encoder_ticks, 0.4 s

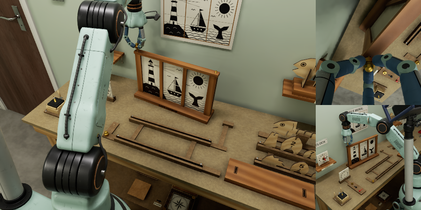R joints -16 33 51 -3 86 -166, 573 154 274, 0 0 -100, -100 -3 0, 15, tips 0 -14 146, 14 8 146, -14 8 146. Torso joints 201. Base. Camera -248 -314 754, 68 31 -66, 40 -91 -1
1871,2423,2630,2017,3026,157,15,0,-14,146,14,8,146,-14,8,146,201,0,0,2048

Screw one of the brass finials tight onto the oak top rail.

1872,2422,2650,2017,3007,158,0,0,-7,143,3,3,141,-4,3,141,201,0,0,2048
